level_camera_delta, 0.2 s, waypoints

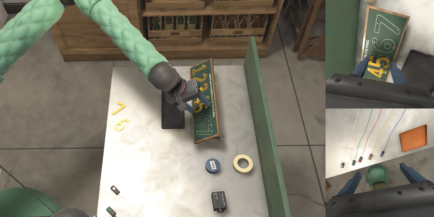R -204 892 175, 0 100 0, -8 0 -100, 110. L 95 1002 682, 58 82 0, -82 58 1, 59. Camera 1071, -3 83 56, 100 3 0

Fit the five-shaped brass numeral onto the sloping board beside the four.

R499500500500500500500 L502502502500500500485
